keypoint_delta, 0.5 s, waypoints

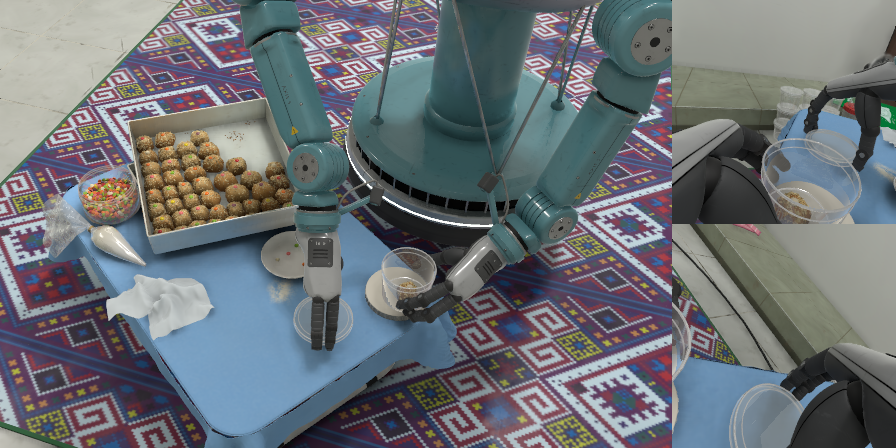R -1 817 606, 0 100 -2, -2 -2 -100, 83, tips 15 -1 124, 21 96 126, 4 97 125. L 131 812 658, -75 62 24, 31 0 95, 68, tips 15 -5 125, 22 -89 126, 4 -87 125. Camera 851, 1 72 70, 100 -2 0

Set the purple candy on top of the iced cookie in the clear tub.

R500519501498500485499501514t500506501i500496501m500498500 L500500500495500486504500514t500494500i500505500m500501500
